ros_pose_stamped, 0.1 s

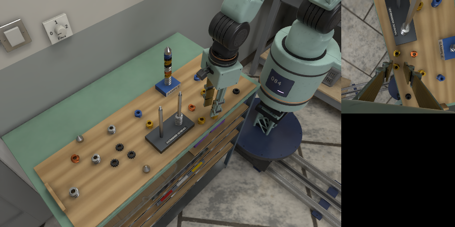R 600 -67 79, 1 -1 -100, -37 -93 0, 42. Camera 1145 269 858, -42 -43 -80, -72 69 0
pose: {position: {x: 0.6002, y: -0.0669, z: 0.0793}, orientation: {x: 0.982, y: -0.191, z: 0.007, w: 0.002}}
gripper: {position: 0.0416}

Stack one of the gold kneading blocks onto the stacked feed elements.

pose: {position: {x: 0.5851, y: -0.0552, z: 0.0763}, orientation: {x: 0.973, y: -0.229, z: -0.003, w: 0.002}}
